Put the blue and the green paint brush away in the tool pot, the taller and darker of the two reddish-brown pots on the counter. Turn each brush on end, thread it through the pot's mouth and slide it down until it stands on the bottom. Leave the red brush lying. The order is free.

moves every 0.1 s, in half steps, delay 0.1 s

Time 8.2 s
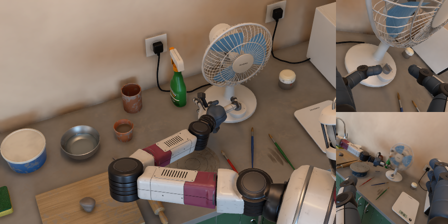C546 R642763492421507561555463575126t500425645i523574647m500574647r477574647e737771395 L539833582538528588587456477039t500534632i523398629m500477631r477398629e461794481

L551530491463486514500t500494498
L546524482463490514500t500495500
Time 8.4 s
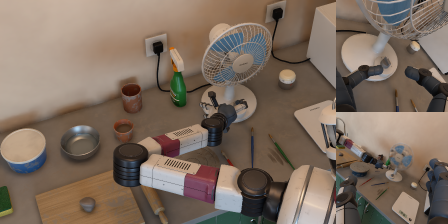C546 R642763492421507561555463575126t500425645i523574647m500574647r477574647e737771395 L544837582532541586590458487033t500529629i523398629m500478631r477398629e464793489

L541520478461492515500t500495500m500501499
L536516475462496517500t500493499i500501501m500507497r500501501
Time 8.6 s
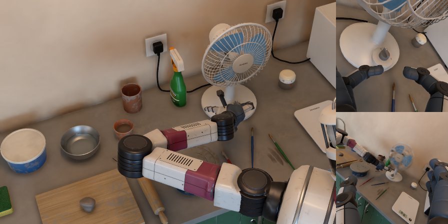C546 R642763492421507561555463575126t500425645i523574647m500574647r477574647e737771395 L548839580527550582592460494031t500527628i523398629m500479631r477398629e465793492

L534514471462498517500t500499500i500500499m500503499r500500499
L529514469464500518500t500495498i500502502m500509496r500502502
